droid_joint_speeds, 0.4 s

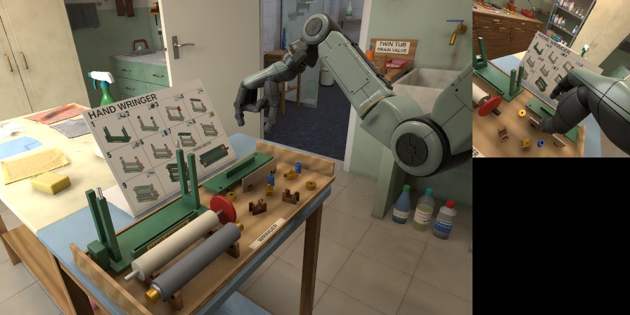R joints 76 24 100 32 -92 -21, 354 -526 996, 20 12 -97, 76 -65 7, 37, tips 20 17 149, 20 93 150, 8 52 89, -13 48 80. Torso joints 692. Base. Camera 540 224 1282, -16 -88 -45, -98 20 -4

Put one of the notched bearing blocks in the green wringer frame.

[-0.03, -0.71, 0.35, -0.32, 0.60, 0.79, 0.84, 0.000, 0.021, -0.002, 0.000, -0.028, -0.005, 0.000, 0.000, -0.003, 0.000, 0.000, -0.002, 0.000, 0.000, 0.000, 0.000]
